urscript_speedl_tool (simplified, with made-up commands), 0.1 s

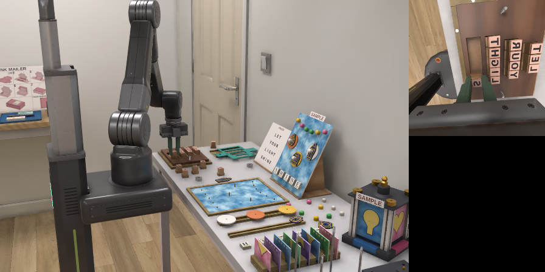R -131 604 1816, 0 100 0, 94 0 34, 19. Base. Camera 653, 0 28 96, 100 1 0

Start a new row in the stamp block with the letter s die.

speedl(in_tool([-0.007, 0.000, 0.024, 0.00, 0.00, 0.00]), a=5)
rq_move(255)
set_base([0.000, 0.000, 0.00])
